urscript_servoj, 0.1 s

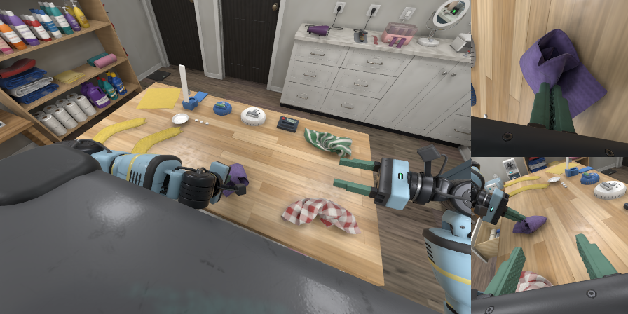R joints 37 28 -7 110 -88 79 -48, 464 -143 1017, 17 92 -34, 98 -18 -2, 68. L joints 66 48 -84 137 13 -88 172, 402 166 889, 65 -4 -76, -76 5 -65, 3. Torso joints 472. Base. Head 22 52. Camera 139 28 1384, 57 23 -79, 37 -93 0
servoj([0.6517, 0.4804, -0.1238, 1.9151, -1.5392, 1.3849, -0.8336]) # right
rq_move(97) # right
servoj([1.1516, 0.8374, -1.4575, 2.3894, 0.2227, -1.5282, 3.0083]) # left
rq_move(247) # left
set_torso([0.472])
set_base([0.000, 0.000, 0.0000])
set_head([0.3844, 0.9070])

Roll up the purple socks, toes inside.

servoj([1.1393, 0.8366, -1.4450, 2.3889, 0.2203, -1.5294, 3.0003]) # left
rq_move(249) # left
